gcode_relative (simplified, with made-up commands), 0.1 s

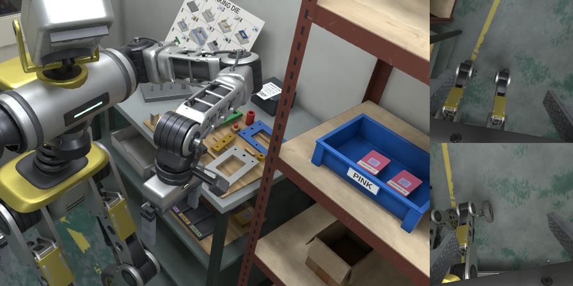R 275 -376 317, 0 0 -100, 0 -100 0, 110. L 400 -50 307, 0 0 -100, 0 -100 0, 110. Base. Camera 765 -490 985, -42 64 -65, 78 62 10

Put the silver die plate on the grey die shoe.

T2 G91 G1 X-0.2 Y0.9 Z0.1
M100 (base) 0.4 0.0 2.0
